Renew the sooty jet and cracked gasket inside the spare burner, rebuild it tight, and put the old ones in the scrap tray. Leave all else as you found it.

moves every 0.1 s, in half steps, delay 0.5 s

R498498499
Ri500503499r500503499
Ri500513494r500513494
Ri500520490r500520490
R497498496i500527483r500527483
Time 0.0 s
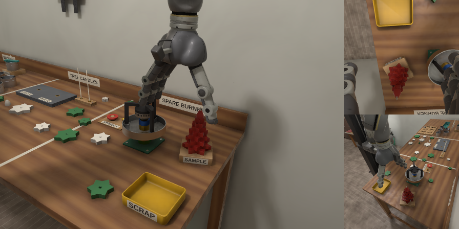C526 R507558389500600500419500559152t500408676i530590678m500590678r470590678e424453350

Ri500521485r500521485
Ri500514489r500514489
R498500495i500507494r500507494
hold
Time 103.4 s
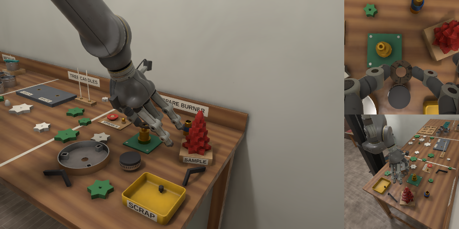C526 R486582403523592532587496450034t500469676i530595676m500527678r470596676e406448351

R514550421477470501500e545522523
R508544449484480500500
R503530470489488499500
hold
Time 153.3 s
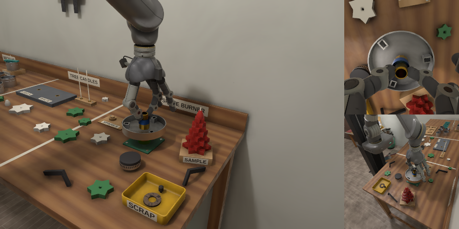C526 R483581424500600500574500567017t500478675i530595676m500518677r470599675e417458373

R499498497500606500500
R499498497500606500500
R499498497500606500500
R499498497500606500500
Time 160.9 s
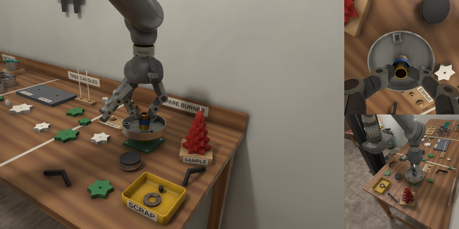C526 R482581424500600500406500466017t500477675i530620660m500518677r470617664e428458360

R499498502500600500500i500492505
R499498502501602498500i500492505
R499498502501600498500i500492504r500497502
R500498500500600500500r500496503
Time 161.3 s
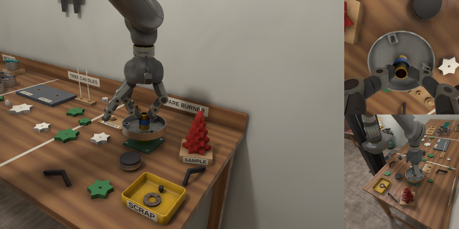C526 R482581424500600500400500498017t500478675i530610668m500518677r470610669e427458362

R500498500500602500500
R500498500498606499500i500497501r500499500
R500498500498606499500r500502498
R500498500500606500500
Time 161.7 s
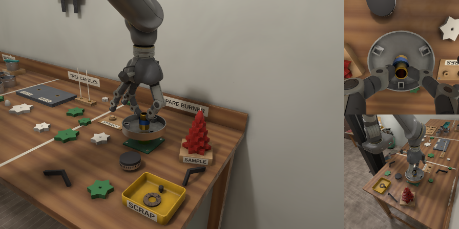C526 R482581424500600500421500561017t500478675i530601673m500518677r470608670e424457364

R500498500501606498500
R501498498500606500500e483504527
R501498498500606500500
R501498498500606500500
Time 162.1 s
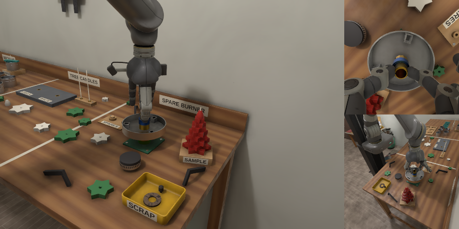C526 R483581424500600500489500599017t500478675i530596676m500518677r470603673e421457368

R501498498500606500500
R501498498500606500500
R499498497500606500500
R499498497500606500500
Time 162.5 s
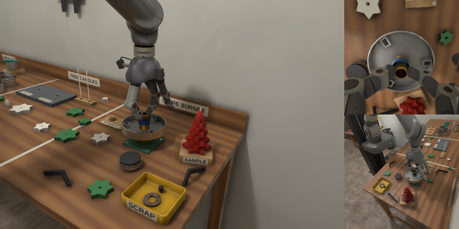C526 R483582424500600500566500575017t500478675i530595676m500518677r470601674e418457372

R499498497500606500500
R499498497500606500500
R499498497500606500500
R497498496500604500500
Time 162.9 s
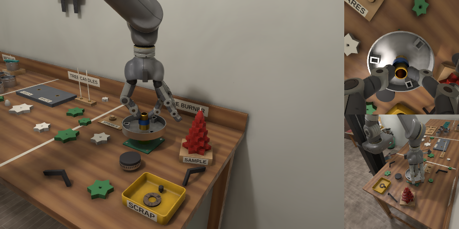C526 R483582424500600501600500503017t500478675i530595676m500518677r470601674e414458377

R497498496500604500500
R497500496500606500500
R497500498500606500500
R497498498502606501500
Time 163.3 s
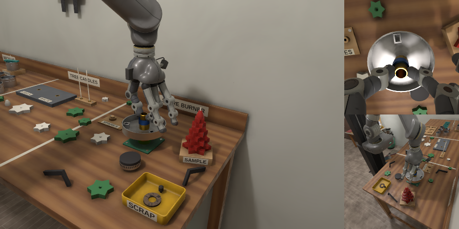C526 R483582424500600500570500429017t500478675i530595676m500518677r470601674e410459382

R497500498502606501500
R497500498500604500500
R496500500498606499500
R497500501500606500500
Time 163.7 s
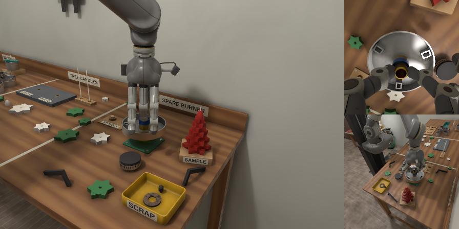C526 R483582424500600500496500400017t500478675i530595676m500518677r470601674e405462388

R497500501501606498500
R497500501501604498500
R497498501500572500500
R498498499500528500500
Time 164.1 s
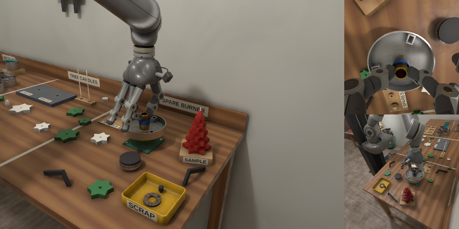C526 R483582424500600500424500435017t500478675i530595676m500518677r470601674e399466396

hold
hold
Rt500523490m500465482r500504497
Rt500506498m500491497r500501499
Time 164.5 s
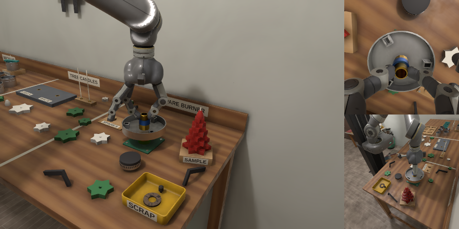C526 R482582424500600500400500508017t500478675i530595676m500518677r470601674e393474405

Rt500499500m500501500r500501500
Rt500498500m500502500
Rt500497500m500502500
Rm500502500
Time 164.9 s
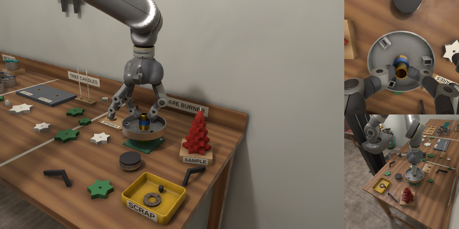C526 R482582424500600500401500514017t500478675i530595676m500518677r470601674e392475407

Rt500497500i500505497m500504500r500505497
Rt500498500i500508496m500503500r500507496
Rt500499500i500518490m500503500r500512492
Ri500519489
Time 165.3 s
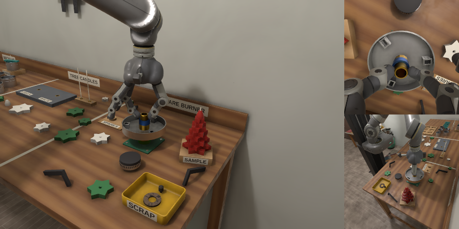C526 R482581424500600500401500514022t500475675i530595676m500521678r470601675e392475407

R498500499500486500500t500499500i500518488r500513490
R498500499500444500500i500511491
R499500497500406500500t500499501i500507494r500505495
R500500496500392500500r500505496
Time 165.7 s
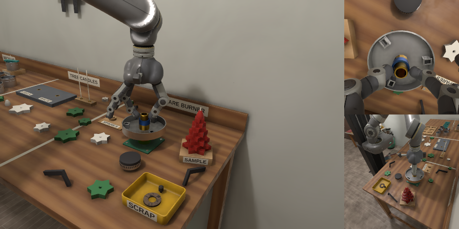C526 R482581424500600500401500514028t500473675i530601673m500524678r470607671e392475407

R499500497500392500500m500501500r500505496
R498498499500392500500i500501499r500509492
R499498497500390500500r500505495
R501500498501390498500
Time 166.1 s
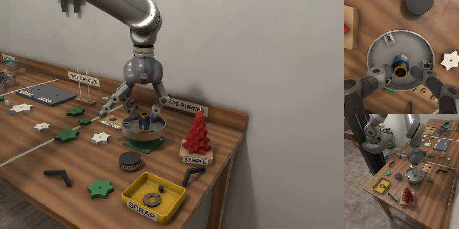C526 R482582424500600500401500484030t500472675i530621660m500525678r470618663e393473405

R501500498500392500500
R499498497500392500500
R498500499500390500500
R498500499500392500500
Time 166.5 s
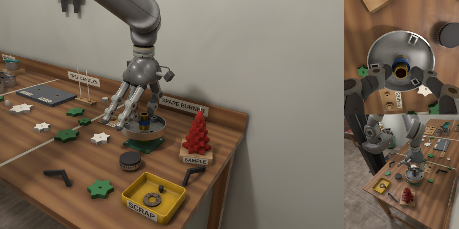C526 R482582424500600500447500415031t500471676i530624657m500526678r470623658e400466395

R500500500500392500500
R500498500500390500500
R498500499500392500500
R498500499499394502500
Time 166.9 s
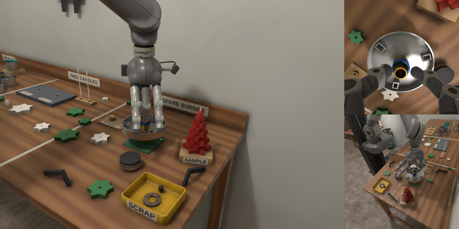C526 R483582424501600500529500404032t500471676i530624657m500526678r470624657e405461387

R497500501499396502500
R499500502502398501500
R498500499502396501500
R498500499500396500500
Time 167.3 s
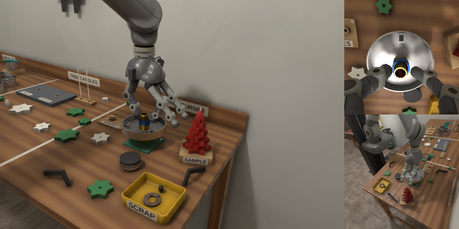C526 R483581424501600500591499459032t500471676i530624657m500526678r470624657e410459381

R497500501500396500500
R497498501500396500500
R497498498500396500500
R497500498500396500500
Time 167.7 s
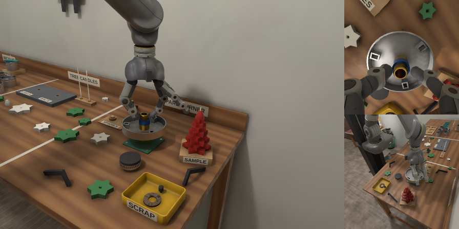C526 R483582424500600500592500538032t500471676i530624657m500526678r470624657e415458376

R497500498500396500500
R498500499500398500500
R498500499500398500500
R497500498500396500500
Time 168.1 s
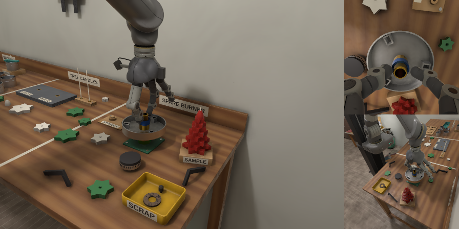C526 R483581424500600500536500593032t500471676i530624657m500526678r470624657e419458372

R497500496500396500500
R497500496500396500500
R499500497500396500500
R498500499500416500500
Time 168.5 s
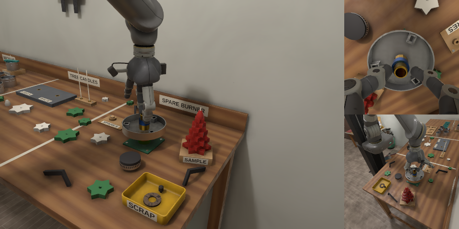C526 R483581424500600500457500590032t500471676i530624657m500526678r470624657e422457368

R498500499500460500500
R498500499500492500500
hold
hold
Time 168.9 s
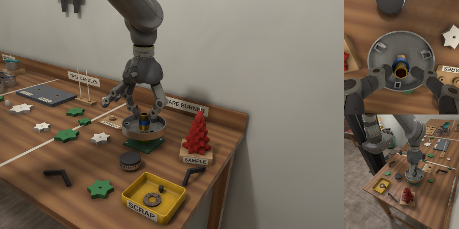C526 R482581424500600500405500531032t500471676i530624657m500526678r470624657e425457364

Rt500506500m500496501
hold
Rt500506500m500495500
Rt500506500m500494500
Rt500500499m500494500
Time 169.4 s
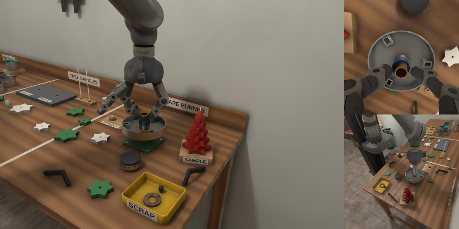C526 R482581424500600500400500503032t500471676i530624657m500526678r470624657e427458362

Rt500506498m500493498
Rt500520492i500495504m500472487r500496504
Rt500533484i500493506m500456473r500493505
R498500499500508500500t500537480i500492506m500450467r500493506
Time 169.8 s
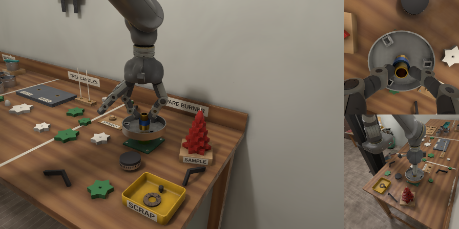C526 R483581424500600500400500503023t500476676i530624657m500522678r470624657e427458362

R497500498501528498500i500492506r500492506
R497498498501552498500t500536481i500492506m500450467r500492506
R497498501500580500500i500492505r500492505
R497498501500600500500i500492505r500492505
R497498501500604500500i500492505r500492505
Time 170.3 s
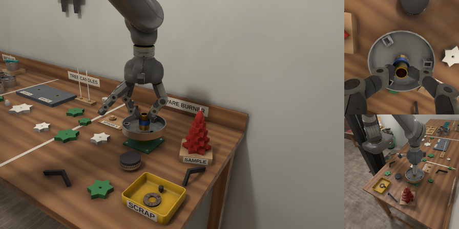C526 R483582424500600500400500503017t500478676i530621660m500519678r470621660e427458362

R497500501500606500500i500492505r500492505
R499500502500606500500i500492504r500492505
R499498502501604498500i500491504r500491504
R499498502501604498500
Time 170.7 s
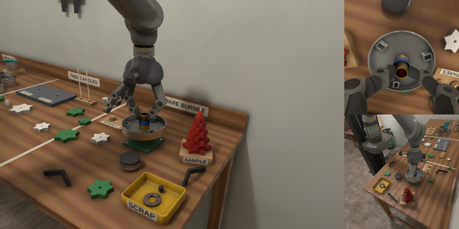C526 R483582424500600500409500542017t500479675i530611667m500519677r470611667e425458364

R500500500500604500500i500496502r500495502
R500500500500604500500e484506528
R502498501500606500500
R502500501500606500500
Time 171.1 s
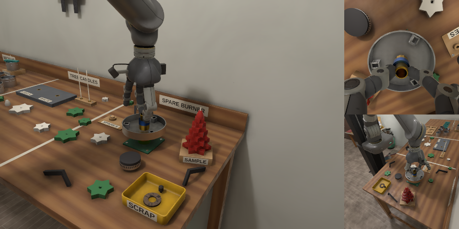C526 R483582424500600500468500595017t500479675i530601673m500519677r470602673e422457367

R500500500500604500500
R501500498500604500500
R501500498500604500500
R501500498498604499500
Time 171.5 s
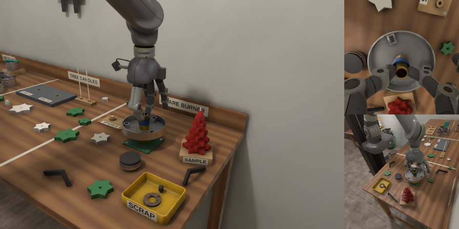C526 R483582424500600500546500589017t500479675i530595676m500519677r470595676e418457372

R501500498498606499500
R501500498500606500500
R501500498500604500500
R500500496500604500500
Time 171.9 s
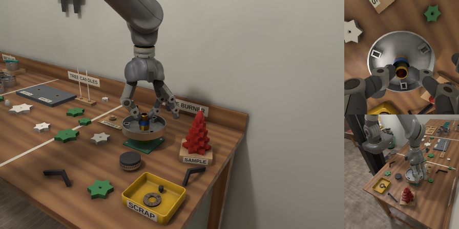C526 R483582424500600500596500527017t500479675i530594676m500519677r470594676e415458376

R499500497501604498500
R499500497500604500500
R499500497500604500500
R497500496500606500500
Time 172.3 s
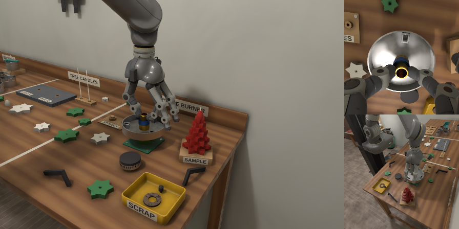C526 R483582424500600500586500449017t500479675i530594676m500519677r470594676e411459381

R497500496500606500500
R497500496500604500500
R497500496500598500500
R497500498500590500500
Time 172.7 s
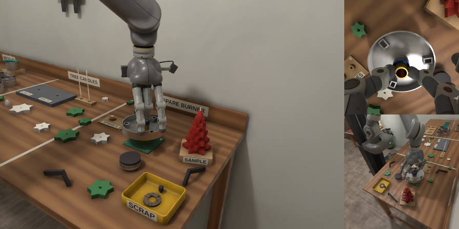C526 R483582424500600500523500403017t500479675i530594676m500519677r470594676e406461386

R497500498500580500500
R497500498501568498500
R497500498501558498500
R497500498500548500500e485526531
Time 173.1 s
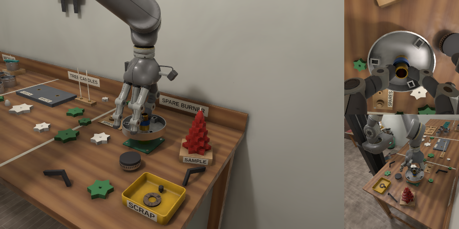C526 R483582424500600500444500417016t500479675i530594676m500519677r470594676e401465394

R497500498500534500500e485528531
R497500498500518500500
hold
hold
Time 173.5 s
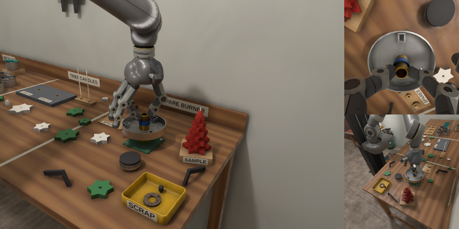C526 R483582424500600500407500464016t500479675i530594676m500519677r470594676e396469400

R497502498t500521491m500469485e497510510
Rt500502499m500497499e494516515
Rt500499500m500501500
R497500498t500498500m500502500e495514513
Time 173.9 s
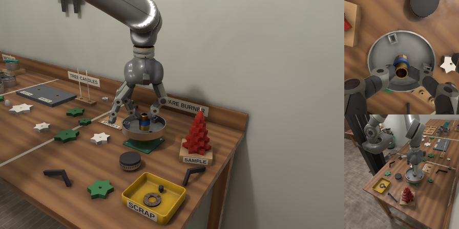C526 R483582424500600500401500489017t500479675i530594676m500519677r470594676e393474405

Rt500497500m500503500e495512513
R497496498t500494500i500507497m500507500r500507497
R499484497t500484500i500516491m500515500r500516492
R499468497t500476499i500517491m500521500r500517491
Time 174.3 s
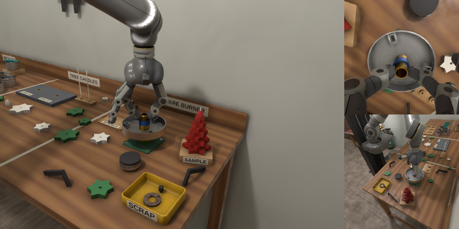C526 R483582424500600500401500489018t500478676i530594676m500519678r470594676e392475407

R498448495t500480500i500516490m500519500r500516490
R496434486t500488500i500514490r500515489
R492446466i500511491m500506500r500511491
R488468443499498502500i500508494r500507494
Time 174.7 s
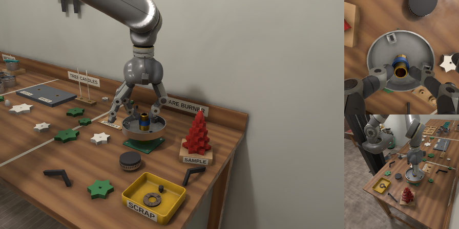C526 R482581424500600500401500490027t500473676i530596676m500524678r470596676e391476408

R482498417
R478528399499498502500i500502498r500502498
R477556401500498504500
R482578417
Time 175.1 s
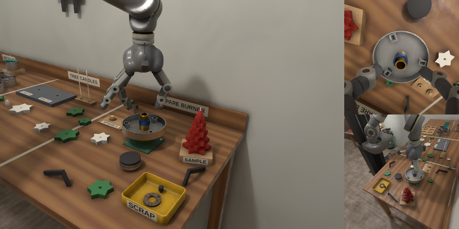C526 R482571423500600500400500490069t500452676i530616664m500545678r470617664e389472404

R488586443e532514513
R491580467e531522522
R495560484e526524523
R498540495e517518519
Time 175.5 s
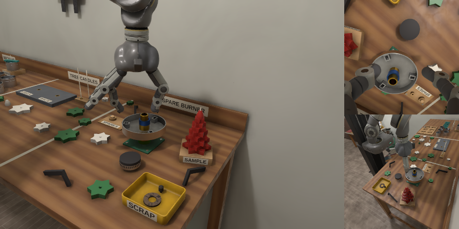C526 R479570405499600500401499489073t500451676i530624657m500547678r470624658e387465396

R497520498
hold
hold
hold
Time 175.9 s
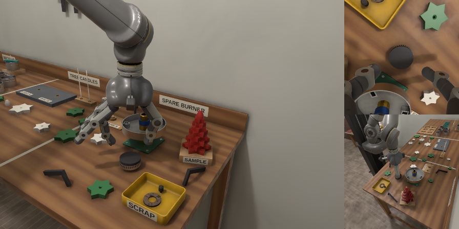C526 R476588392497600500401497488073t500451676i530624657m500547678r470624657e394467398

R499510502
R499524502
R499532502
R498534499
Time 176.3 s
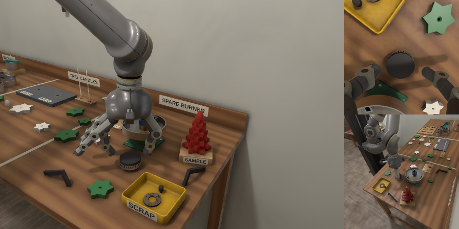C526 R476593391498600500401498488073t500451676i530624657m500547678r470624657e396469400

R498528499
R498522499
R499512497
hold
